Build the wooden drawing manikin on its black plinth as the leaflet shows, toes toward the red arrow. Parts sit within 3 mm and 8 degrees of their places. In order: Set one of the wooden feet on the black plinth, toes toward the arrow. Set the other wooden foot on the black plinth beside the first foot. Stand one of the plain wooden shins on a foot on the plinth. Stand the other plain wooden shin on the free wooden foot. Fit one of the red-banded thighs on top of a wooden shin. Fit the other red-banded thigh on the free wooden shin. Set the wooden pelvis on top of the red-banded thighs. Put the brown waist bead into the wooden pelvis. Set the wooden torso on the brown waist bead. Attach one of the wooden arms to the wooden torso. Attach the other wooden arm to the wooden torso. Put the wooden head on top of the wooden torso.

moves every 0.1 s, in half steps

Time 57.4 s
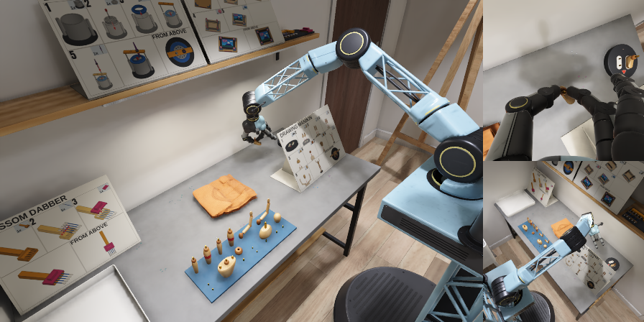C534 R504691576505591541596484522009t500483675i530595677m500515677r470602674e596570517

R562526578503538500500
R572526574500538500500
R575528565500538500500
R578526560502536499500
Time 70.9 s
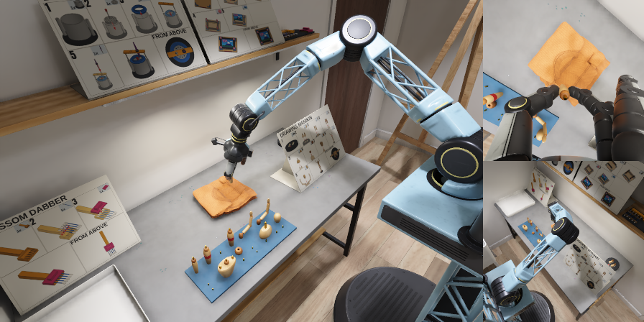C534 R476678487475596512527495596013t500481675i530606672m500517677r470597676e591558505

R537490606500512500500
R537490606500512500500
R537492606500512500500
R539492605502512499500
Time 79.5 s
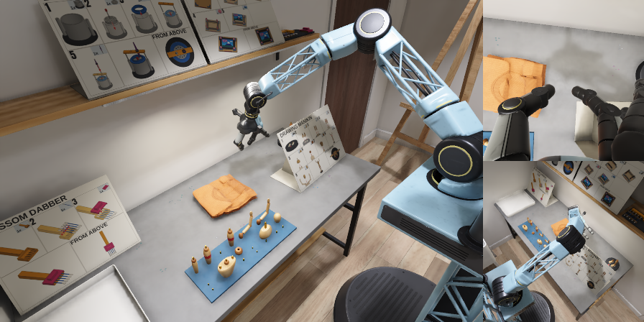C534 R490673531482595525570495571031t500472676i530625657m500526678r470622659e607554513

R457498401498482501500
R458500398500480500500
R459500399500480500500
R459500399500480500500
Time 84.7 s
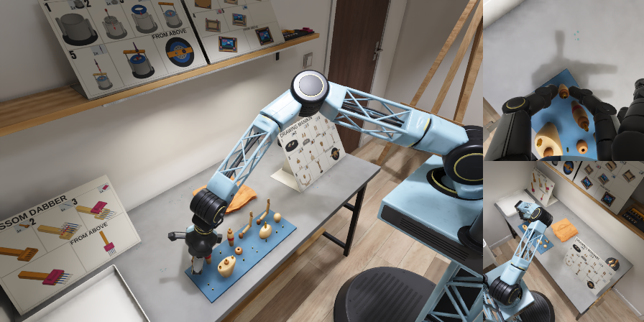C534 R445708398471596502489495599017t500478676i530625657m500519678r470622660e544588463

Rt500501500m500499500
Rt500505498i500497503m500491496r500502499
Rt500510496i500494505m500482492r500498502
R500496500t500514494i500493506m500477489r500493505
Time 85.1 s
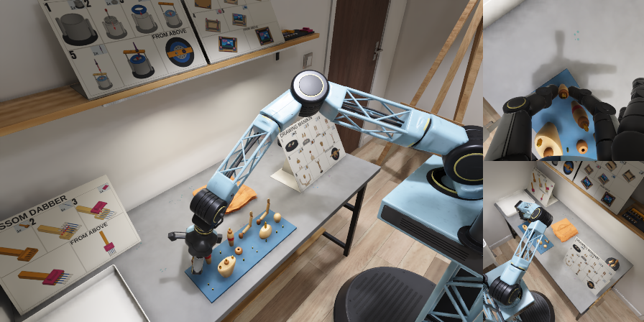C534 R445708398471596502489495599014t500479675i530621660m500517677r470621660e544588463

R500476500i500492506m500478490r500492506
R500450500t500514495i500492506m500478491r500492506
R502422506i500492506r500492505
R505408518500502500500i500492505r500492505
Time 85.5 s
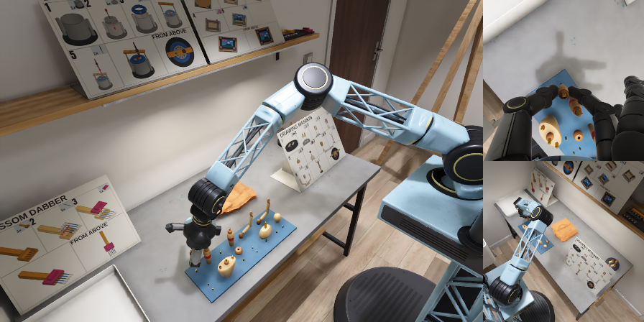C534 R445696399470595502489495599013t500480675i530612667m500516677r470610668e547582464

R514410544i500492505r500492505
R523426572500502500500i500492505r500492505
R527446594500504500500i500492505r500492505
R529462601i500492504r500493504
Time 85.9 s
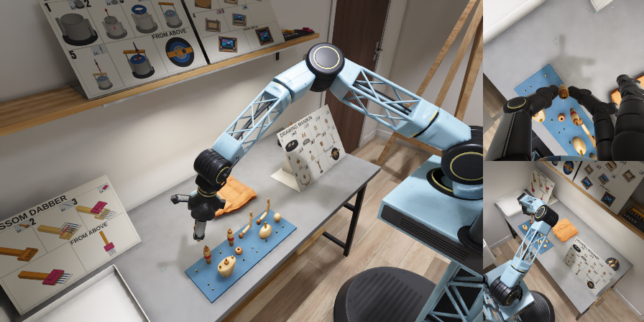C534 R450681414470595503492495599013t500480675i530602673m500516677r470601674e556571474

R531472603499504498500
R532476605i500495502
R531478607
R533480606502502499500
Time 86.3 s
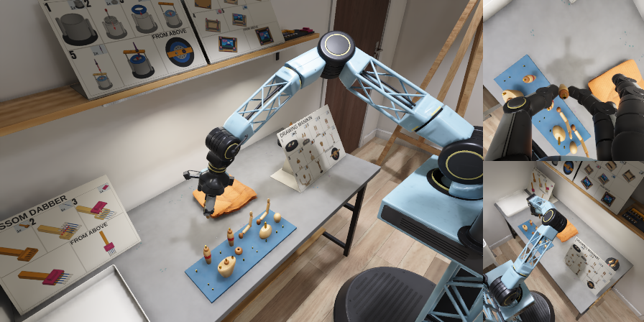C534 R457677436470595503493495600013t500480675i530596675m500516677r470598675e568566488

R531480607502504499500
R532480605499504498500e558480548
R533482606499504498500e558484548
R534484608
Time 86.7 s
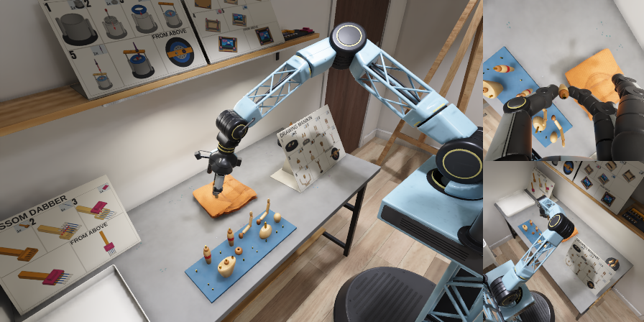C534 R463673459470595503496495600013t500480675i530596676m500516677r470598675e580562499

R536484607502504499500
R537486606
R538488603500502500500
R539492605500504500500
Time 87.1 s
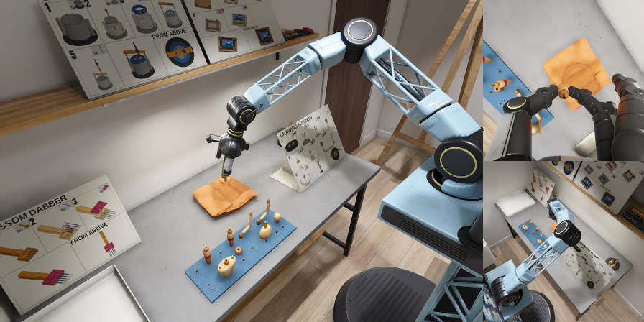C534 R471670481470595504498495600013t500480675i530596676m500516677r470598675e593560509

R543496604
R545496603500504500500
R548498603
R549502602499504498500
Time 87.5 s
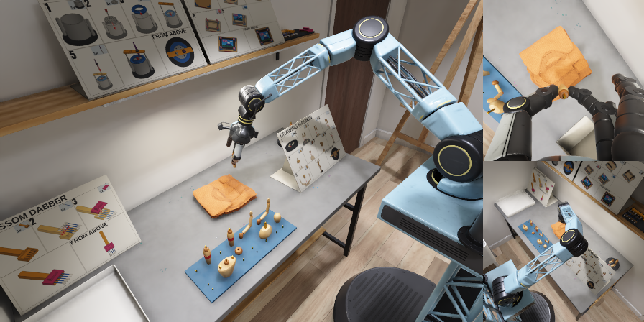C534 R481669503470595505500495600013t500480675i530596676m500516677r470598675e606561517

R550504599
R550504599500502500500
R551504601502504499500
R551506601502504499500
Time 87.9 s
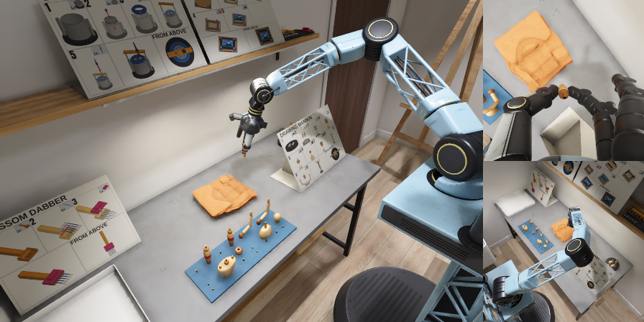C534 R491670524471596506503495600013t500480675i530596676m500516677r470598675e619563524

R550506599
R553508600500504500500e553514524
R554508599e551514521
R555512596500504500500
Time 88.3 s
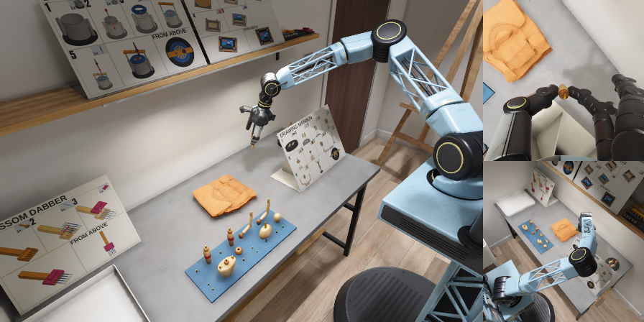C534 R502672545471596506505495600013t500480675i530596676m500516677r470598675e630567530

R558514596
R560514597502504499500
R560516592
R560518592500504500500
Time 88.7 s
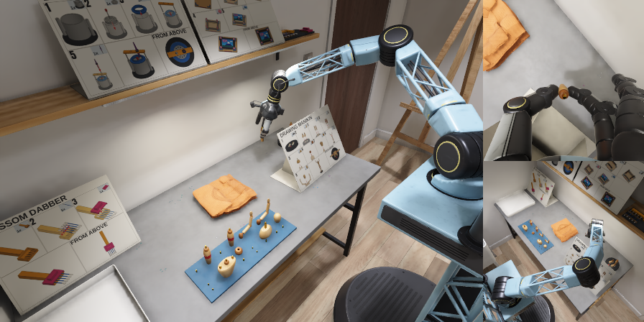C534 R515675566472596507507495600013t500480675i530596676m500516677r470598675e641572534

R563520590500504500500
R565522589
R562522589503504500500
R563524590e536530514
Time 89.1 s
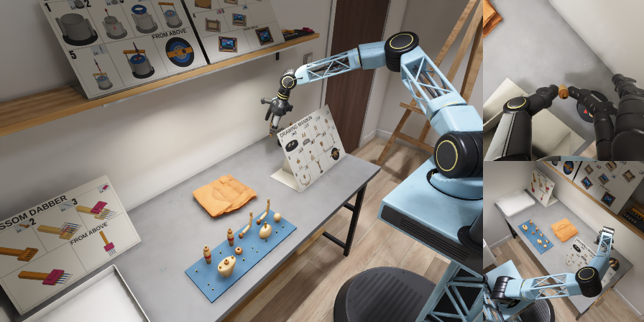C534 R528680585471596508509495599013t500480675i530596676m500516677r470598675e650580538

R565522589500502500500e534532513
R565524586e532538514
R564526587e529540514
R558526584e522538511
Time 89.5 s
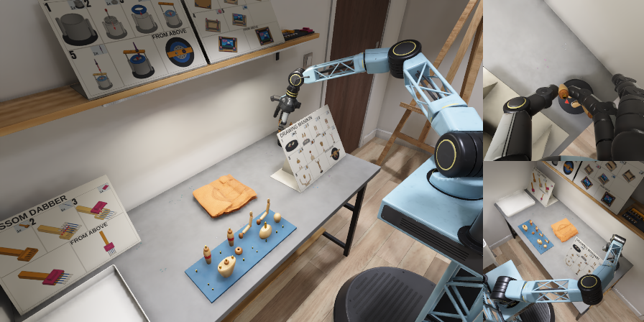C534 R541685604471596507510496599013t500480675i530596676m500516677r470598675e657588541

R550524572
R543526558
R528530537
R514530520
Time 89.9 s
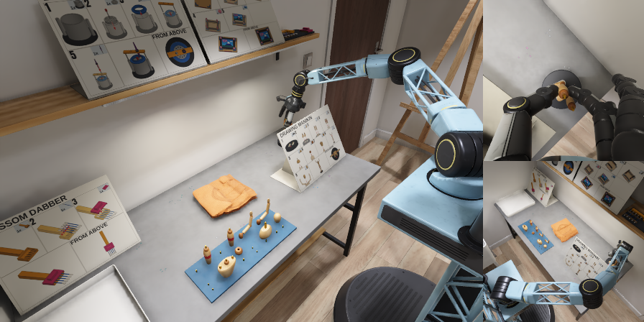C534 R549691614471596507510496599013t500480675i530596676m500516678r470598675e660595543

R503520505
hold
R500498500
hold
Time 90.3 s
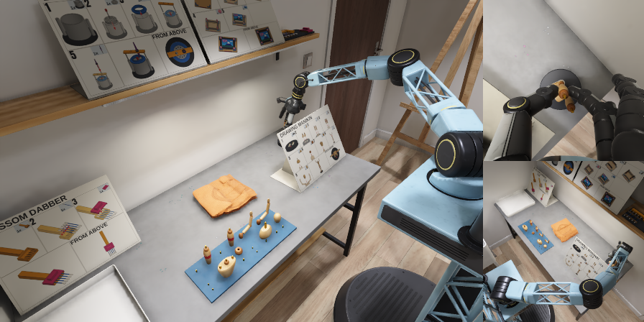C534 R549693615472596508510495599013t500480675i530596676m500516678r470598675e660597544

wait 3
R497500500
hold
R499500498
hold
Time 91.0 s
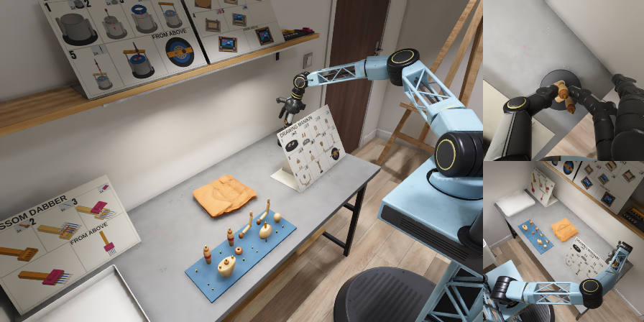C534 R549693615472596508510495599013t500480675i530596676m500516678r470598675e660597544

hold
R500500500498500501500
R500502500496500501500
R503504500496500501500
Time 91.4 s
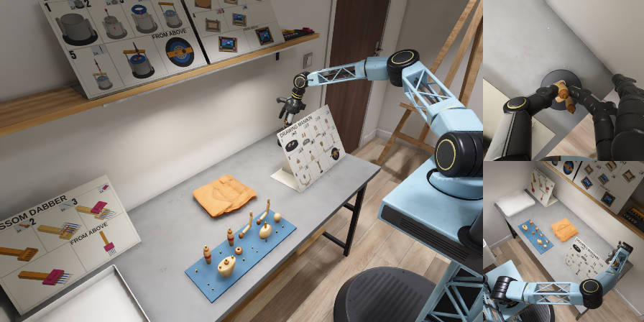C534 R549693615471596506510497599013t500480675i530596676m500516678r470598675e660597544

R502508499
R502510499498500501500
R500512500
R500510500
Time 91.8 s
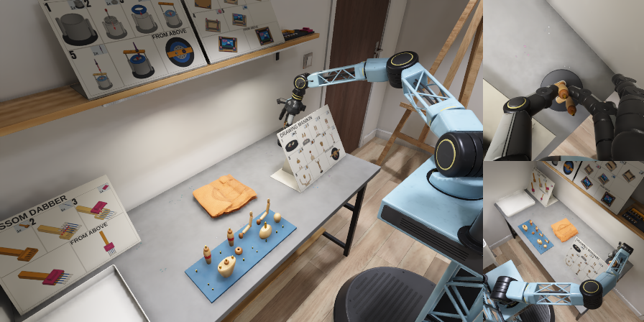C534 R549695615471595505510498599013t500480675i530596676m500516678r470598675e660599544

R499510498
R499510498
R500512500
R500512500
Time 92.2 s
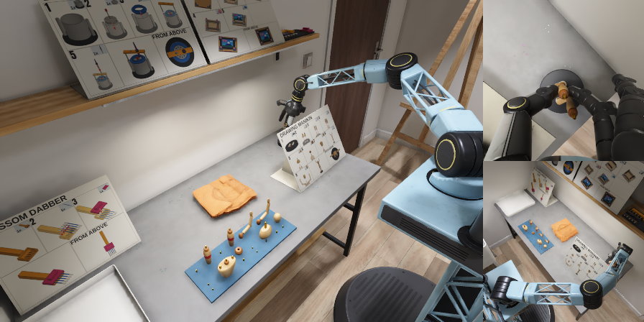C534 R549698615471595505510498599013t500480675i530596676m500516678r470598675e660600545

R500508500
hold
R500500500
hold
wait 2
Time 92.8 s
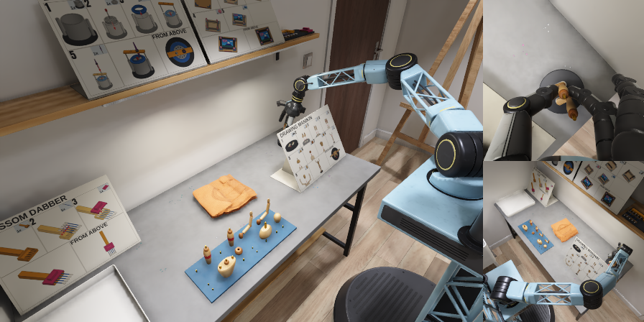C534 R549698615471595505510498599013t500480675i530596676m500516678r470598675e660601545

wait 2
Rt500509497m500487495
Rt500501499m500498499
Rt500499500m500501500
hold
Rt500499500
Rt500499500m500500499
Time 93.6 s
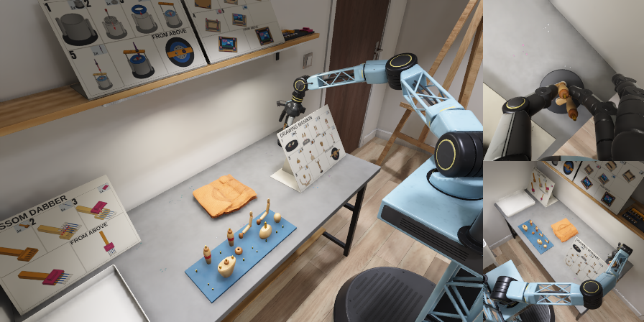C534 R549698615471595505510498599017t500478675i530596676m500519678r470598675e660601545

Rt500496500m500503500
Rt500496500m500504500
Ri500502499r500502499
Rt500499500i500514492m500503500r500514492
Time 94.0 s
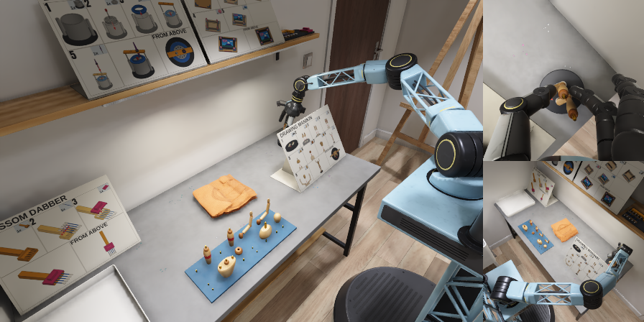C534 R549698615471595505510498599024t500475675i530596676m500522678r470598675e660601545

R502490499i500520488r500516490
R502470499i500520488r500515490
R497446495t500497500i500515489m500504500r500513491
R486426480t500494500i500509493m500506500r500511491
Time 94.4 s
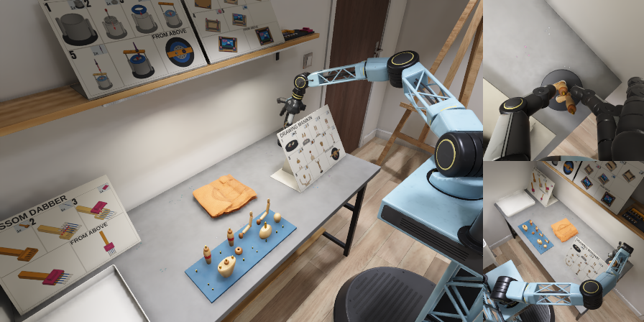C534 R549692614471595505510498599027t500474676i530620661m500524678r470616664e660598544

R472424461i500504496r500508493
R455436439501498502500i500503497r500505496
R442458421501496502500i500503497
R438472414500494503500i500503497
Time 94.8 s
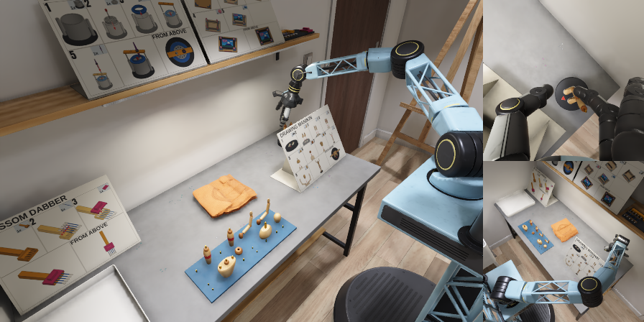C534 R540679602470595506509497600037t500469676i530618662m500529678r470625657e659587541

R437478410500492503500i500503497e480466489
R437482410501492504500i500503497e478468489
R435484411499492506500i500503497e476472490
R437484410499492506500e474478491
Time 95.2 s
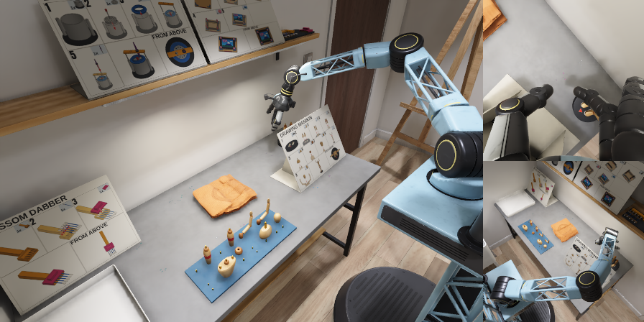C534 R527675583467594505504497600037t500469676i530616664m500529678r470625657e655580539

R437484410499492506500i500505496e470478492
R437486410501494504500i500506495e466480490
R437486410500494503500e463480489
R439486409498492504500i500505496e463482489
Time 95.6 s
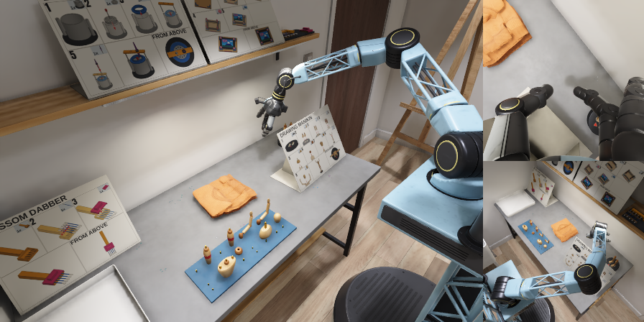C534 R514672564464593503499496600037t500469676i530618663m500529678r470625657e647575536

R440486408499492506500i500505496
R446488406501494504500i500505496
R448490402501494504500i500504496
R452492400499492506500
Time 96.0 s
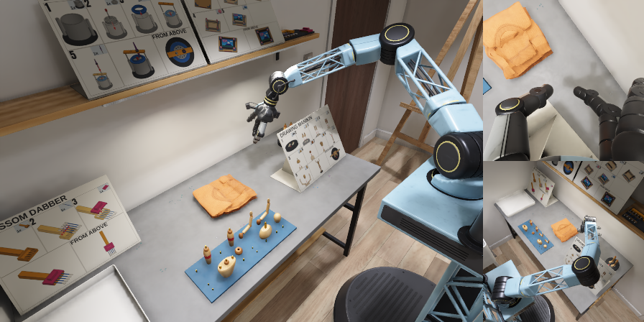C534 R502670544461592502494496600037t500469676i530622659m500529678r470625657e639570533

R456492399499492506500i500503497
R462492397498492504500i500505496
R465494395500492503500
R469496393501492504500i500503497e463470475
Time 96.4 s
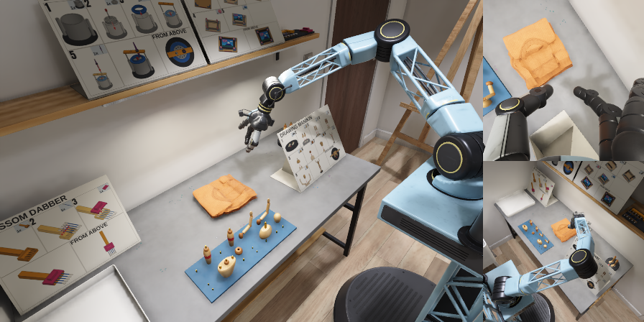C534 R493668522459591499489496599037t500469676i530624657m500529678r470625657e631566530

R473496392499494506500e463468472
R478496391499494506500e463470472
R478498391498492504500e461474471
R476498392500492503500e457476469
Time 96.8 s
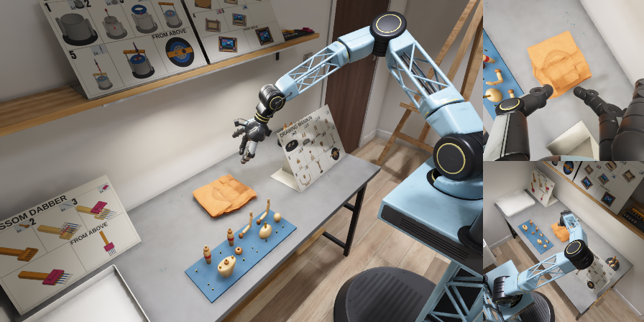C534 R488668499456590497484496599037t500469676i530625657m500529678r470625657e623559523

R476500390498492504500e455478468
R478502391499492506500e453478467
R479506393499494506500
R480512392500494503500
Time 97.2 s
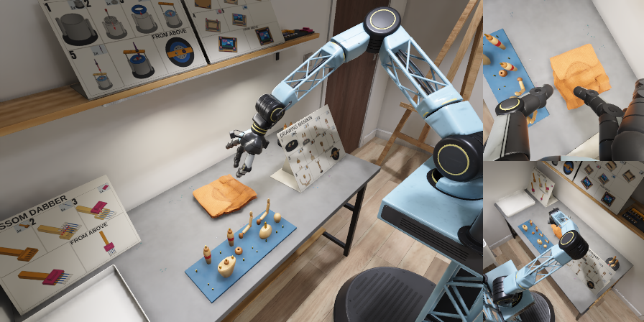C534 R483668476453588494480495598037t500468676i530625657m500529678r470625657e613554516

R480518392500492503500
R482526393499492506500
R482534398499494506500
R485542398498494504500
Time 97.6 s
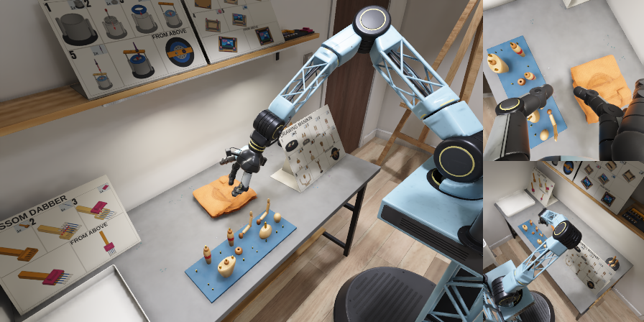C534 R479674454451587492475495597037t500468676i530625657m500529678r470625657e599552507

R486550403498492504500
R489554410498492504500
R490554416501494504500
R492550430501496504500e446544486
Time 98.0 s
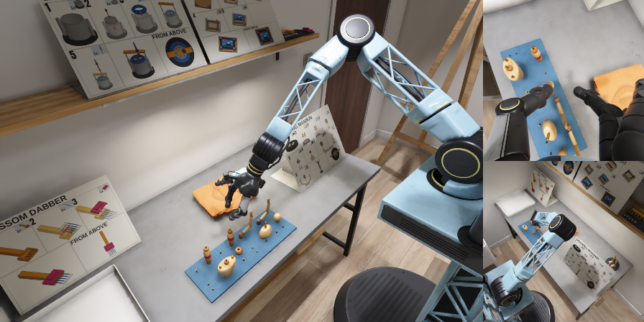C534 R476685434449585489470495595037t500468676i530625657m500529678r470625657e585557500

R494546446500496503500e457548498
R497540471
R498532487
R500518497
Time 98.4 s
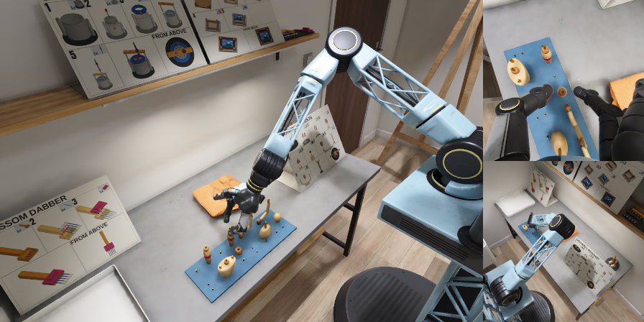C534 R475694426449585488469495595037t500468676i530625657m500529678r470625657e578566500

hold
hold
hold
R501516502
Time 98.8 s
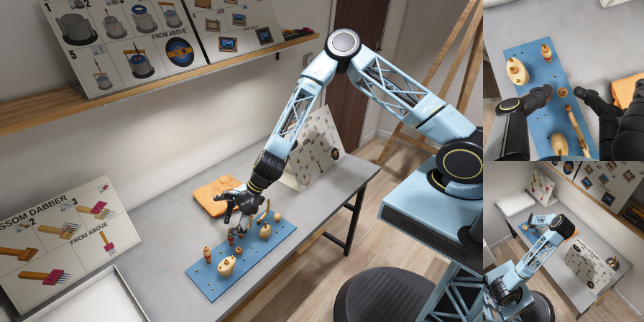C534 R475694426448585488468495595037t500468676i530625657m500529678r470625657e578566500

R503534500
R501546502
R501548502
R503542500
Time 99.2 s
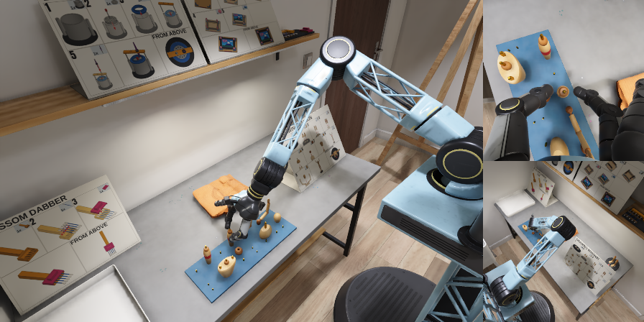C534 R476703426449585488468495595037t500468676i530625657m500529678r470625657e575573502

R500530500e492536513
R500516500e497524510
Re499512506
hold
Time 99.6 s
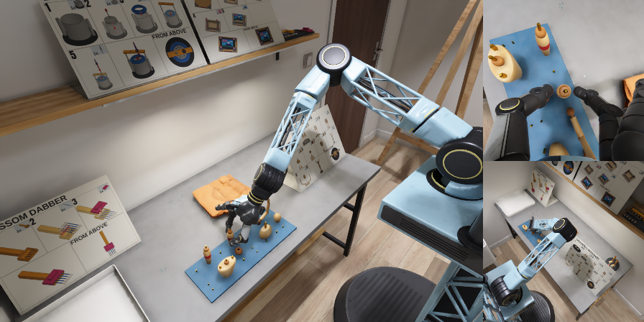C534 R476707427449585488468495595037t500468676i530625657m500529678r470625657e574578504

hold
Rt500501500m500499500
Rt500504500m500496500
hold
Rt500504500m500496500
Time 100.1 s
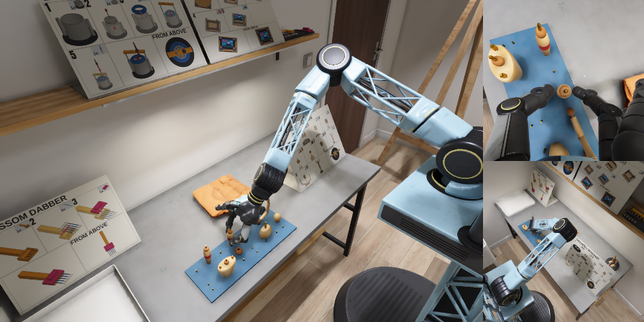C534 R476707427449585488468495595032t500471676i530625657m500527678r470625657e574578504

Rt500504500m500496500
Rt500504500m500496500
Rt500504500m500496500
Rt500504500m500496500
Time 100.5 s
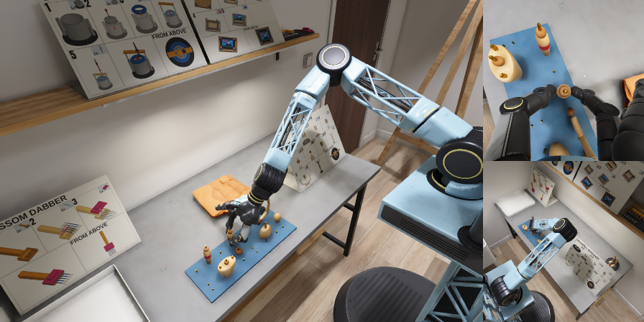C534 R476707427449585488468495595024t500475675i530625657m500522678r470625657e574578504

Rt500501500m500501500
Rt500504498i500497502m500492497r500499501
Rt500509497i500493506m500483494r500495504
Rt500514495i500493506m500476491r500491507
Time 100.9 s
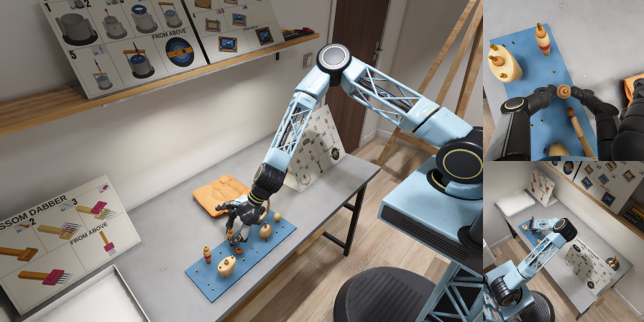C534 R476707427449585488468495595021t500477675i530622659m500521677r470623659e574578504

R500496500i500492506m500479491r500492506
R500476500t500515495i500492506m500479492r500492506
R502452506i500492506r500492505
R507436531i500492505r500492505
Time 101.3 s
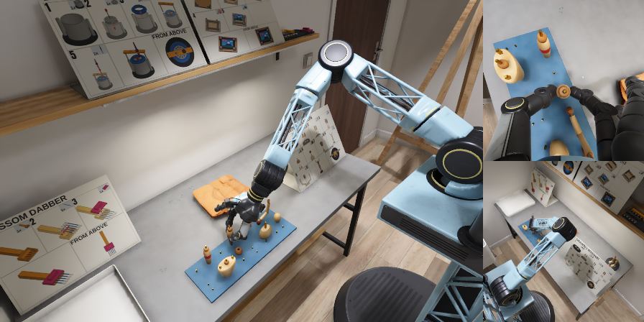C534 R476702427448585488469495595019t500477675i530613666m500519677r470612667e576574503

R514432561i500492505r500492505
R517436583i500492505r500492505
R519442594i500492505r500492505e575434513
R520448598i500492504r500491504e576446518
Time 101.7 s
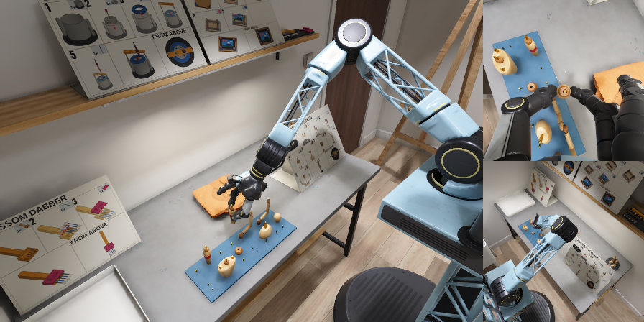C534 R479689442448585488469494595019t500477675i530603673m500520677r470603673e589558504

R522450602e574456519
R522452602500504500500i500496502r500495502
R521456603500508500500i500497501
R521458603500514500500
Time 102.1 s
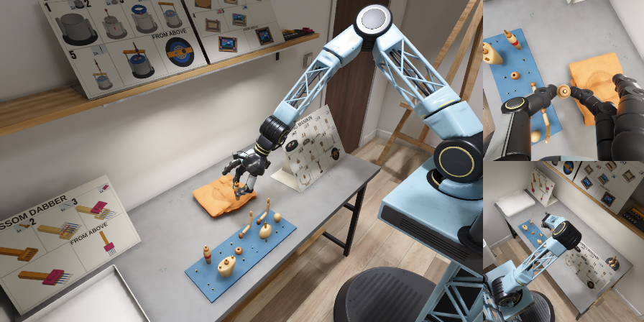C534 R483679464448585489471494596019t500477675i530597675m500520677r470595676e605550508

R522460602500518500500
R525464602500520500500
R526468604500520500500
R526470604500520500500
